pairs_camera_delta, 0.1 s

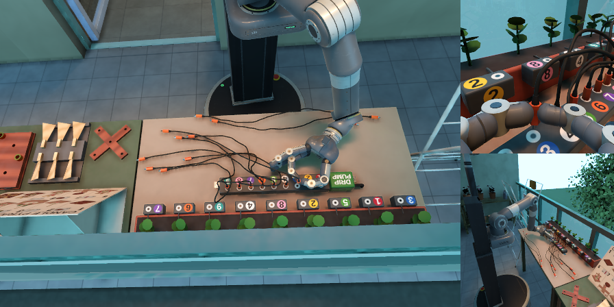R 221 89 972, -62 78 -12, -76 -55 34, 3, tips 0 -16 158, 30 95 176, 0 10 160, -30 96 176. Base. Camera 1009, -7 -41 -91

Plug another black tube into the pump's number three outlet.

position x=+0 y=+6 z=+7 rotation rx=-1.2 ry=-1.2 rz=+0.6 grip=-3 thumb thumb_x=+0 thumb_y=+16 thumb_z=-11 index index_x=+0 index_y=+0 index_z=+0 middle middle_x=+0 middle_y=-26 middle_z=-19 ring ring_x=+0 ring_y=+0 ring_z=+0 | base forward=+0 left=+0 turn_left=+0.0
